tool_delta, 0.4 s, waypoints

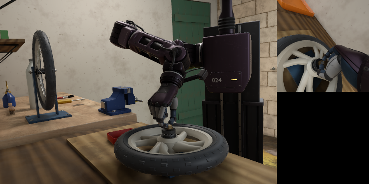R 67 170 571, 1 100 0, -62 0 -79, 6, tips 14 26 90, 15 52 92, 6 38 53, -8 34 48, -18 34 43. Base. Camera 278, -1 12 99, 100 6 0

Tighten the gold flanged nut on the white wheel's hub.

R501498501500499603494t501507497i502492496m500500501r499501499l500500500 B500500500
